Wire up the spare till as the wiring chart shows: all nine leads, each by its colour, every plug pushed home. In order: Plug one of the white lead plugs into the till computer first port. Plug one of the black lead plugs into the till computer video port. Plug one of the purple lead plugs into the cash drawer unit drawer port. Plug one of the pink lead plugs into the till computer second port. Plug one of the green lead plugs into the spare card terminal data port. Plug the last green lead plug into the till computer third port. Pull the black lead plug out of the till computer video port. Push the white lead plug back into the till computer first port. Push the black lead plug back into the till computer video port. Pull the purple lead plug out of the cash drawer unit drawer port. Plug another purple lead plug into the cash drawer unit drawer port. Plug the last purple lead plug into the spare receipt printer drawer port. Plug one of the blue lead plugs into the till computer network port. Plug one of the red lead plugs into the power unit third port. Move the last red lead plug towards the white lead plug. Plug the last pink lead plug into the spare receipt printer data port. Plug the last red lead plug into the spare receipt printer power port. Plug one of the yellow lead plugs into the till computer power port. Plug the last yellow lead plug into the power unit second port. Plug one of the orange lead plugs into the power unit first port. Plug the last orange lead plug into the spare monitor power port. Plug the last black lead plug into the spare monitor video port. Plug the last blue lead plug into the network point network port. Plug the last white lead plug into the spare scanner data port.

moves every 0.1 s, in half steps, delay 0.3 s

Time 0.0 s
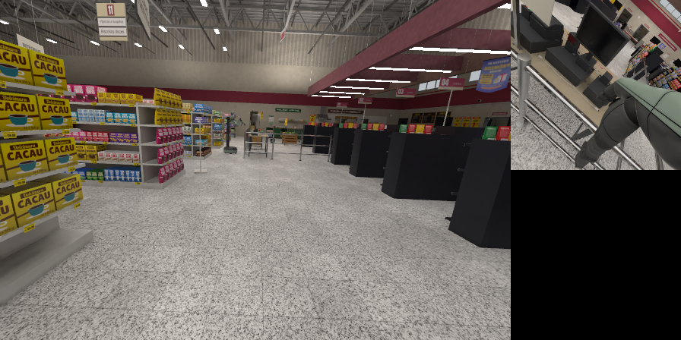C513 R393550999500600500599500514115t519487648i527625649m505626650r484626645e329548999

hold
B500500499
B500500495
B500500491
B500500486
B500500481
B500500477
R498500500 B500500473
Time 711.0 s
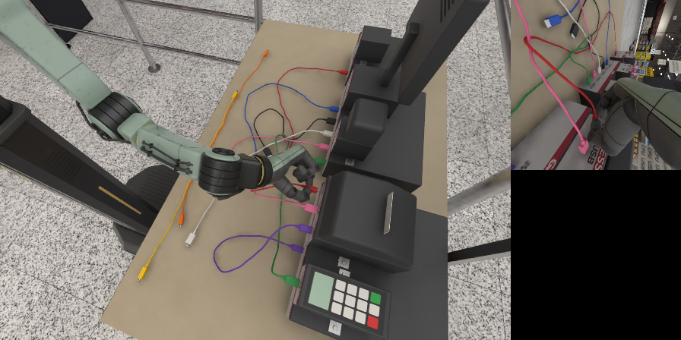C562 R531636309573559465532515593000t521542629i524568631m508554575r486552567e413611347

Rt502512495i503488493
Rt502514493i503486491
Rt502516492i503484490
Rt502515493i501485491
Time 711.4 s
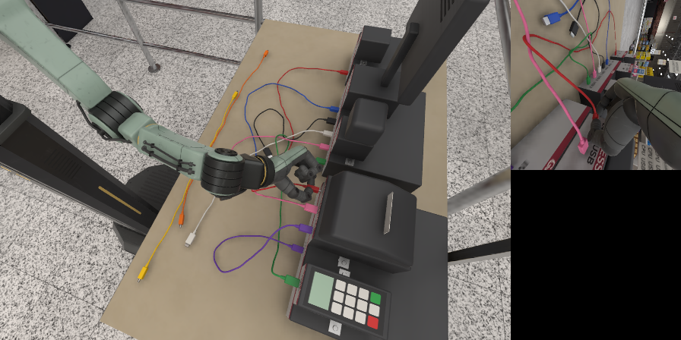C562 R532636309573559465532515593000t522542628i524568631m508554575r486552567e414610347

Rt502512495i501487493
R504498496t503514493i503485491
R506498496498498500500t503517491i503483489
R506498496t503519490i504481488
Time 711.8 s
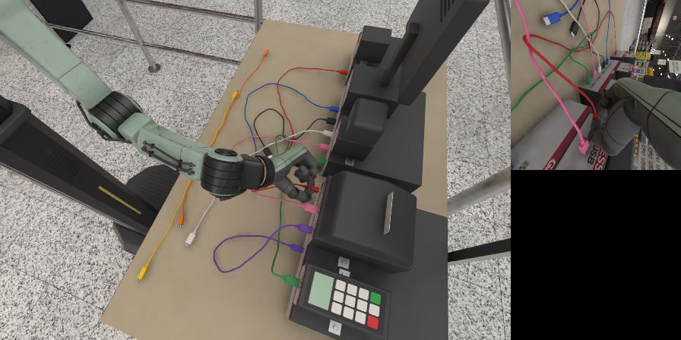C562 R532636309573559465532515593000t521542628i525568631m508554575r486552567e414610347

R508498495500500498500t504521488i505479486
R508498495
R510498493
R510498493
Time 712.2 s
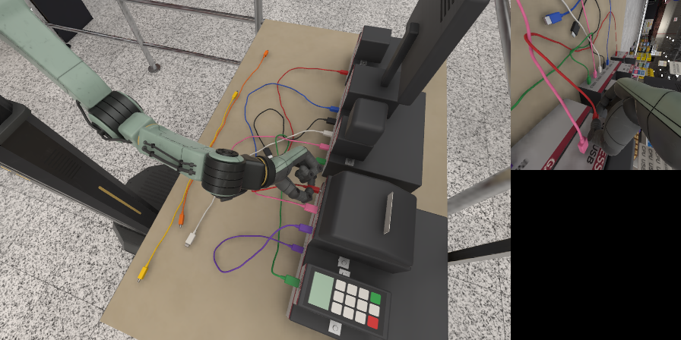C562 R533636309573559466531516594000t522542628i525568631m508554575r486552567e415610346

R512498493
hold
R514498493
R516500493
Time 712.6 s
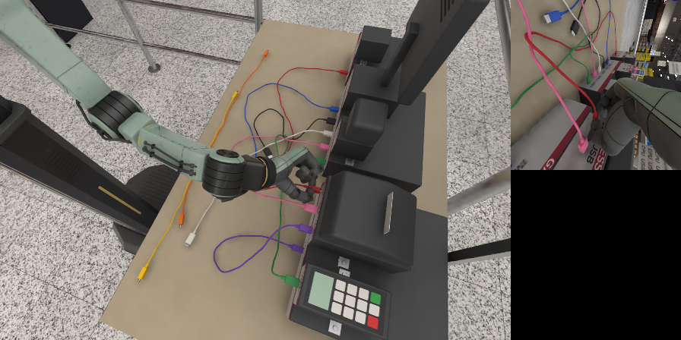C562 R533636309573559466531515594000t522542628i524568631m508554575r486552567e415609346

R515500491
R513500491
R512498493
hold
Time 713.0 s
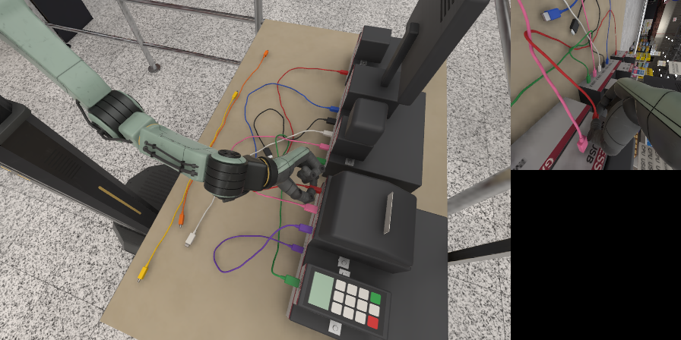C562 R534636309573559466531515594000t522542628i524568631m508554575r486552567e416609346

hold
R508498495t502514493i503485491
R504498496t500503499i500496499
R502498496t499499500i499500500
R500498498t499499500i498501500
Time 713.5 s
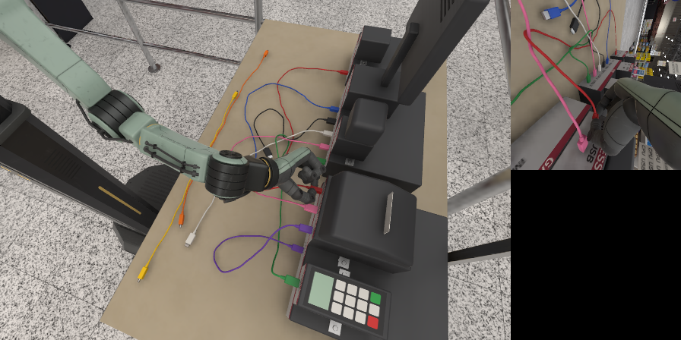C562 R535636308573559466531515594000t522542628i524568631m508554575r486552567e416608346

R500488498t500499500i500501500
R496478500t500498500i500501500
R484468503t500496500i500503499
R470462508500502502500t500495500i499507499m500499505r500498505
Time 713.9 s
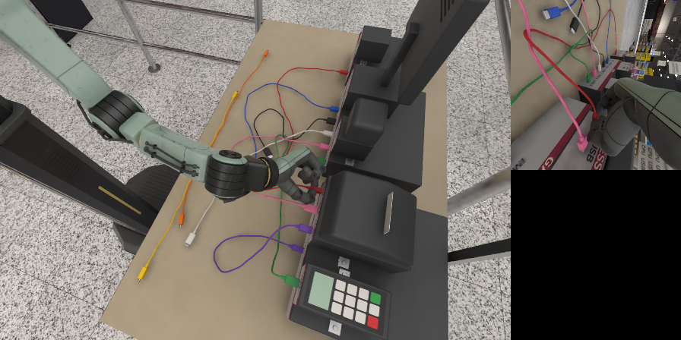C562 R534636308573559466531516594001t522541628i524569632m508554575r486552567e416609346

R459458513502512502500i499506499m500499507r500498506
R447458518504522502500t500499501m500500507r500499506
R437472518506530504500m500500507r500499507
R429486515508534503500m500500507r500499506
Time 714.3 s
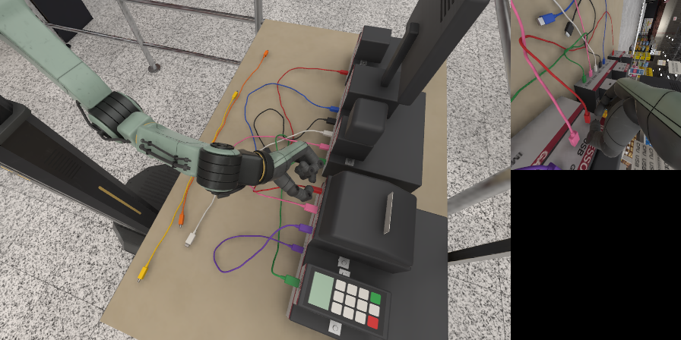C562 R531629309573559465532516593007t522538628i524573631m508553576r487552568e414610346

R426500509508534503500r500498505
R426510507508536503500
R428520505508536503500i500499500m500500502
R430528503506536502500
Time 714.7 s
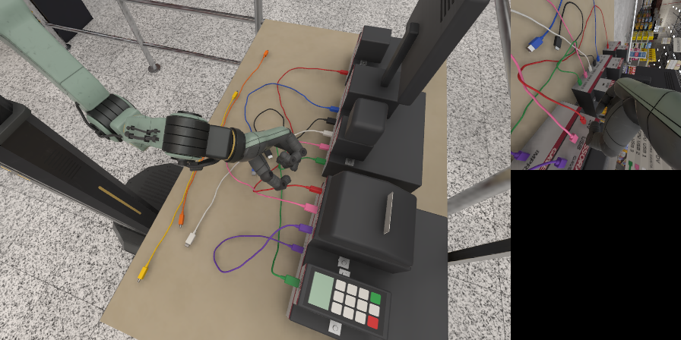C562 R517623312563562453551512585009t522537629i523577630m508553586r487549577e404619353

R432532501506536502500
R436536500508536501500
R438540500508536499500
R442542500506534500500
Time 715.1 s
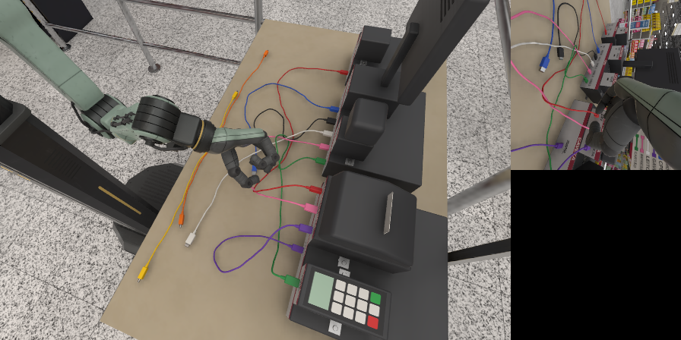C562 R500627312548566442572509569009t522537629i523576630m508553589r487548579e392626362

R462528499504522500500
hold
hold
hold
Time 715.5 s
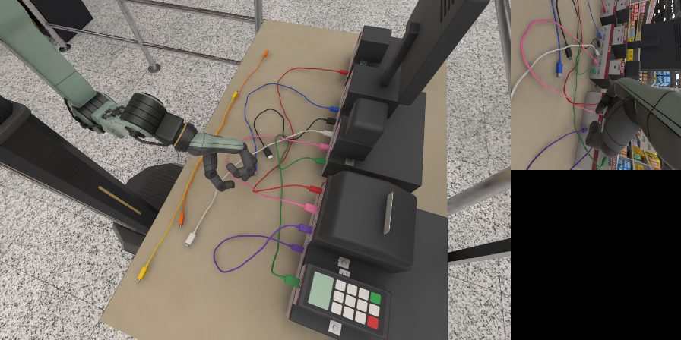C562 R485636311531570436588505548009t522537629i523576630m508553590r487548579e379631371

hold
R498500500 B495500500
B485500501
B473500501
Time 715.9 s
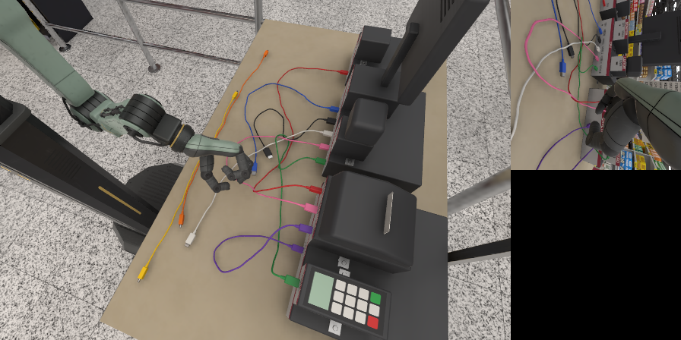C562 R484637311529570435589504545009t522537629i523576630m508553590r487548579e377632372

R498500494 B462500501
B454500502
B449500502
B447500502
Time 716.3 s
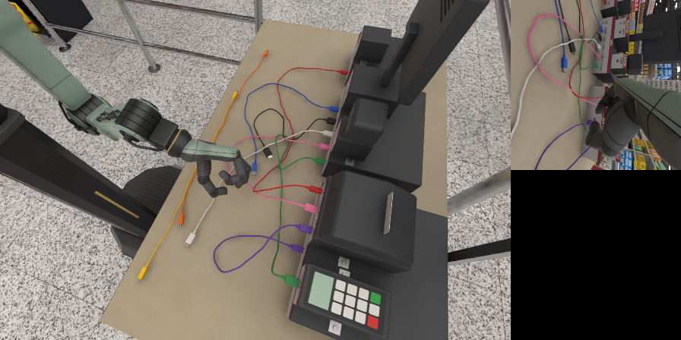C562 R482637306529570435589505545009t522537629i523576630m508553590r487548579e375632366

B447500502
B451500502
B458500502
B468500502
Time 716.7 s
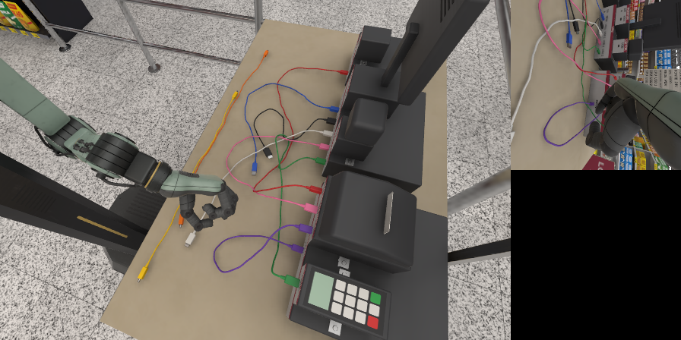C562 R474637286529570435589505545009t522537629i523576630m508553590r487548579e367632346

B479500501
B491500500
hold
hold
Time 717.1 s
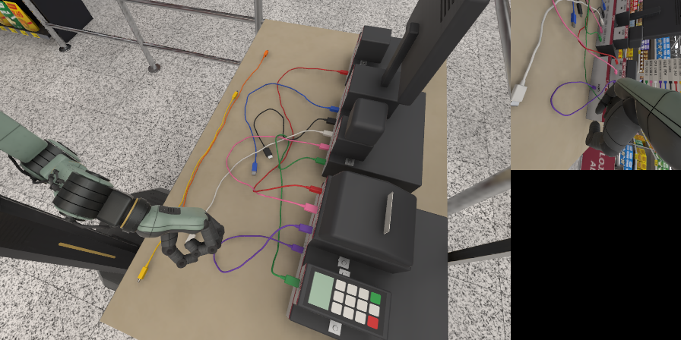C562 R468637268530571436589504546009t522537629i523576630m508553590r487548579e361632328

R470498502502514500500 B500500500
R438498498506528498500
R426498499508534497500
R426500501506534498500
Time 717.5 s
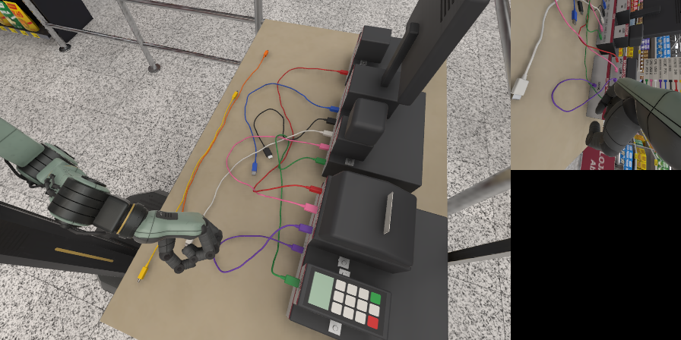C562 R468637267530570436589505546009t522537629i523576630m508553590r487548579e360632326

R430506501506534498500
R430510499506534500500
R430514499506534500500
R432520499506534498500
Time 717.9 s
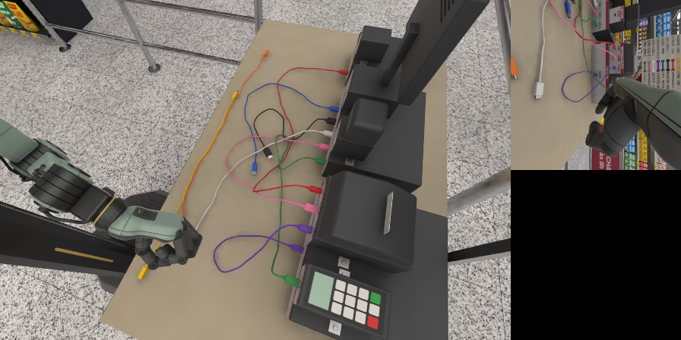C562 R452637266516573434597501524009t522537629i523576630m508553590r487548579e350633332

R434526499504534496500
R438534500504534496500
R446546500504534498500
R456554499504532498500
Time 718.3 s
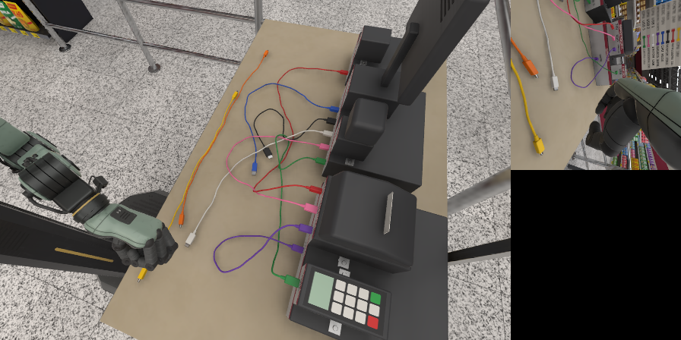C562 R436640266501577436600498499009t522537629i523576630m508553590r487548579e340634338

R472560498502522498500
R484558499500514498500
R492536501
hold
